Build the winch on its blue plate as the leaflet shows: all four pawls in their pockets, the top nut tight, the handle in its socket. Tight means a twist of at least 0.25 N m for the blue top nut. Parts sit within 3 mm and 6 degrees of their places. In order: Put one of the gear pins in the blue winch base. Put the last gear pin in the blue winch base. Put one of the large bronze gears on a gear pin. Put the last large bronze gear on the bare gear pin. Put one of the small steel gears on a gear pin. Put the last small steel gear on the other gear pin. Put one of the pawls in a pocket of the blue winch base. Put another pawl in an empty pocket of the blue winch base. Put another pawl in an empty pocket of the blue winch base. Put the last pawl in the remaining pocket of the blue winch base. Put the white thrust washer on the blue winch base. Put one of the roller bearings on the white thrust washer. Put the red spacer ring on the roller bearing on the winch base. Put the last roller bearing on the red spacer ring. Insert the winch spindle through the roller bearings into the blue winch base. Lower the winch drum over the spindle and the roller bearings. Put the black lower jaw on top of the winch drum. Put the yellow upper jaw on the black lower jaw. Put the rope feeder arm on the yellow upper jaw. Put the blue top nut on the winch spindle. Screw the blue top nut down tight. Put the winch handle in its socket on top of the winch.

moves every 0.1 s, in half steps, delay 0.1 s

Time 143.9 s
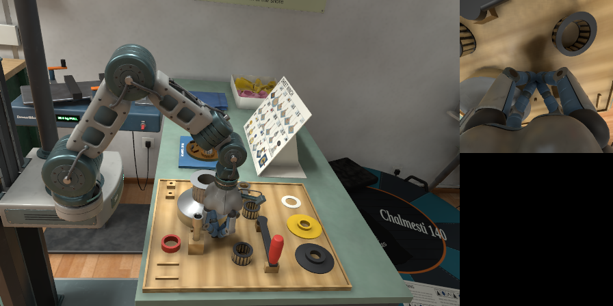C530 R507668432498600500414498448006t500488657i512500656m500513657r488500656e453558423

R509500496499520498500
R515502495498510496500
R520502491r503500499
R515502494t500498500i501500500m500500499r499500500
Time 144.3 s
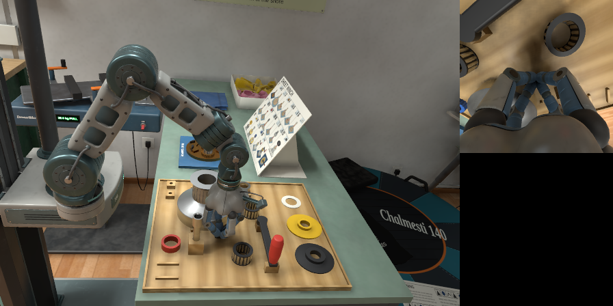C530 R510668431500600500407500462006t500488657i512500656m500513657r488500657e454558423

Rt500492500i508500501m500506500r493500500
R500500500t500488501i512500502m500511501r488500501
Ri511500501m500511501r487500501
Rr492500501
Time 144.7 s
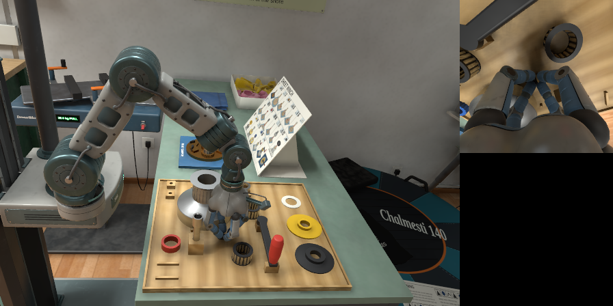C530 R511668430500600500408500462021t500479657i519500657m500520657r481500657e455558423

Rt500498500
hold
hold
R500500500500492500500
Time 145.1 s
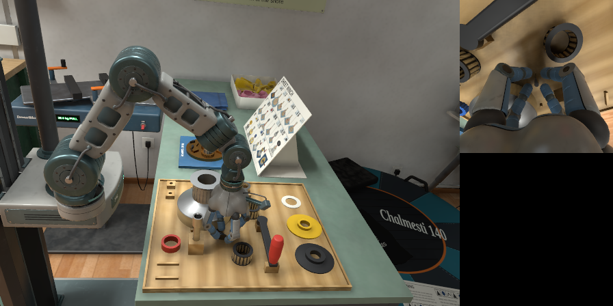C530 R511668430500600500408500462030t500476658i524500657m500525657r475500658e455558423

R502500499500482500500
R502500499500472500500
R502498499500466500500
R500498500500464500500
